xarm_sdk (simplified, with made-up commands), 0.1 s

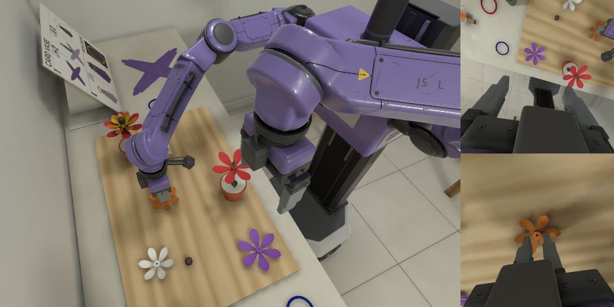R 635 -68 800, 0 0 -100, -15 -99 0, 21. L 499 184 1114, 0 0 -100, 0 -100 0, 94. Camera 677 352 1498, -32 -51 -80, -86 51 2
right.set_servo_cartesian([635.4, -68.4, 799.6, 179.8, -0.3, -8.4])
right.set_gripper_position(192)
left.set_servo_cartesian([498.6, 183.5, 1114.2, 180.0, -0.1, 0.1])
left.set_gripper_position(850)

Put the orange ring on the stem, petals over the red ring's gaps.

right.set_servo_cartesian([635.5, -68.4, 794.5, 179.8, -0.3, -8.4])
left.set_servo_cartesian([498.6, 183.5, 1114.1, 180.0, 0.0, 0.1])
